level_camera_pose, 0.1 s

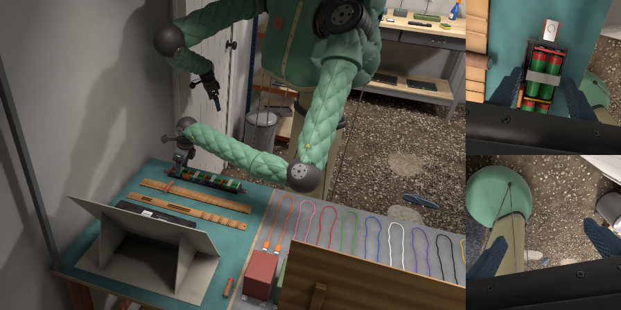R -42 918 1802, 24 96 15, -37 -5 93, 110. L -159 975 1296, -14 99 4, 31 1 95, 60. Base. Camera 1004, 3 57 82, 100 -6 0
R490729701524596515463495593110 L460744574486599504531501595060 B500500500

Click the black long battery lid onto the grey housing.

L460741574
